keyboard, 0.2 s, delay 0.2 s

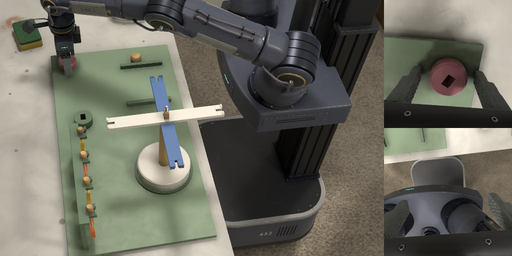R 64 885 1270, 0 100 0, -18 0 98, 110. L -273 1189 1157, 0 100 0, -20 0 98, 73. Camera 1216, 5 78 62, 100 -7 0

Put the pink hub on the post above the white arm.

L> x38
